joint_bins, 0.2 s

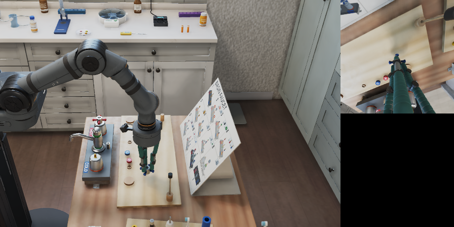R joints 58 -55 53 91 -11 41 -31, 561 -155 75, 0 0 -100, 31 -95 0, 22. Torso joints 868. Base. Camera 532 -1168 1093, 9 79 -60, 100 -8 4

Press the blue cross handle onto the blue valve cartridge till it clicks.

140 112 104 158 131 122 121 24 128 128 128 128
